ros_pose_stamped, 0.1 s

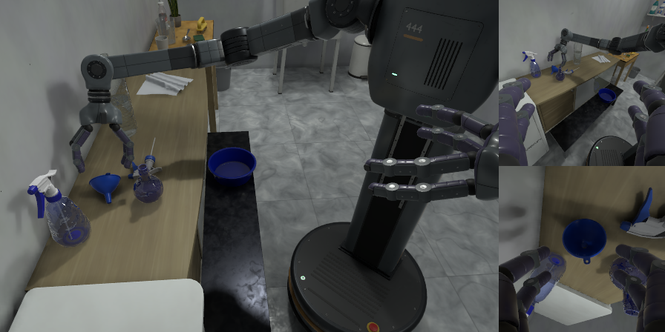R 660 -634 970, 36 25 -90, -90 35 -27, 99, tips 22 -57 176, 22 61 176, -22 61 176, -22 -61 176. L 458 87 1279, -5 -95 -32, -100 3 8, 151, tips 22 88 176, 22 -88 176, -22 -88 176, -22 88 176. Camera 947 183 1616, -57 -50 -66, -66 75 0
right_pose: {position: {x: 0.6600, y: -0.6341, z: 0.9697}, orientation: {x: -0.570, y: 0.790, z: -0.005, w: 0.227}}
right_gripper: {position: 0.0993}
right_thumb: {thumb_x: 0.0221, thumb_y: -0.0572, thumb_z: 0.1760}
right_index: {index_x: 0.0221, index_y: 0.0613, index_z: 0.1762}
right_middle: {middle_x: -0.0221, middle_y: 0.0613, middle_z: 0.1762}
right_ring: {ring_x: -0.0221, ring_y: -0.0613, ring_z: 0.1762}
left_pose: {position: {x: 0.4577, y: 0.0870, z: 1.2794}, orientation: {x: 0.584, y: -0.566, z: 0.382, w: 0.439}}
left_gripper: {position: 0.1513}
left_thumb: {thumb_x: 0.0221, thumb_y: 0.0876, thumb_z: 0.1759}
left_index: {index_x: 0.0221, index_y: -0.0877, index_z: 0.1758}
left_middle: {middle_x: -0.0221, middle_y: -0.0877, middle_z: 0.1758}
left_ring: {ring_x: -0.0221, ring_y: 0.0877, ring_z: 0.1758}

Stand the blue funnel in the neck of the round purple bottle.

right_pose: {position: {x: 0.6633, y: -0.6396, z: 0.9464}, orientation: {x: -0.567, y: 0.792, z: -0.006, w: 0.227}}
right_gripper: {position: 0.0872}
right_thumb: {thumb_x: 0.0221, thumb_y: -0.0532, thumb_z: 0.1761}
right_index: {index_x: 0.0221, index_y: 0.0513, index_z: 0.1762}
right_middle: {middle_x: -0.0221, middle_y: 0.0513, middle_z: 0.1762}
right_ring: {ring_x: -0.0221, ring_y: -0.0513, ring_z: 0.1762}
left_pose: {position: {x: 0.4577, y: 0.0869, z: 1.2795}, orientation: {x: 0.584, y: -0.566, z: 0.382, w: 0.439}}
